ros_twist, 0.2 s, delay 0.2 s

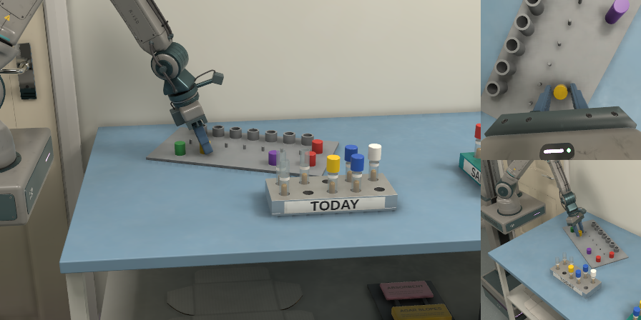R 534 171 877, 33 7 -94, 17 -99 -2, 36. Base. Camera 501 -1449 1492, 7 92 -38, 100 -8 -1

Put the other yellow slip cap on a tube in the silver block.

twist: {linear: {x: 0.000, y: 0.000, z: 0.000}, angular: {x: 0.00, y: 0.00, z: 0.00}}
gripper: {position: 0.022}
cmd_vel: {linear: {x: 0.000, y: 0.000}, angular: {z: 0.00}}
